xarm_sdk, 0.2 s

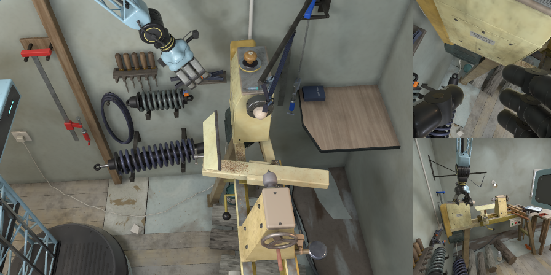R 725 397 1205, 44 12 -89, 36 -93 5, 41, tips 0 -34 176, 30 31 178, 0 30 178, -30 31 178. Camera 786 -690 2276, -2 60 -80, 100 -3 -5
arm.set_servo_cartesian([724.8, 396.6, 1205.1, 176.7, -26.7, 22.5])
arm.set_gripper_position(228)
arm.move_thumb(0.0, -33.8, 175.8)
arm.move_index(30.3, 30.7, 178.0)
arm.move_middle(0.0, 30.4, 177.8)
arm.move_ring(-30.3, 30.9, 177.9)

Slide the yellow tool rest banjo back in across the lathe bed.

arm.set_servo_cartesian([679.2, 371.7, 1178.1, 176.4, -29.1, 19.3])
arm.set_gripper_position(224)
arm.move_thumb(0.0, -33.7, 175.9)
arm.move_index(30.3, 30.2, 177.7)
arm.move_middle(0.0, 30.7, 177.8)
arm.move_ring(-30.3, 30.7, 177.8)
